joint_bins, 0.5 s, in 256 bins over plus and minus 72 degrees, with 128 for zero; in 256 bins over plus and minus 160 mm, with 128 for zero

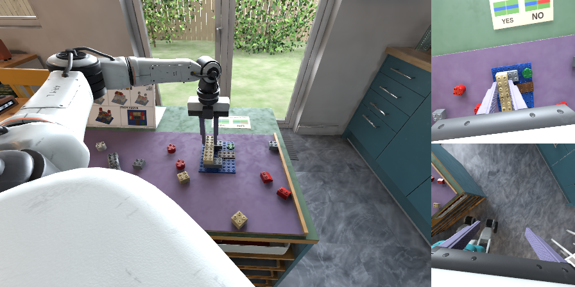R joints 134 55 -95 105 -57 112 -125, 360 -270 347, 0 0 -100, 0 -100 0, 128. L joints 96 71 -103 86 -88 83 60, 463 469 61, 0 0 -100, 71 -70 0, 30. Torso joints 306. Base. Head 48 41. Camera 126 62 503, 51 56 -66, 74 -67 0

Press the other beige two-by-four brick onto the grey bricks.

128 127 128 127 128 128 128 255 124 127 127 126 128 124 127 3 128 128 128 128 128 128
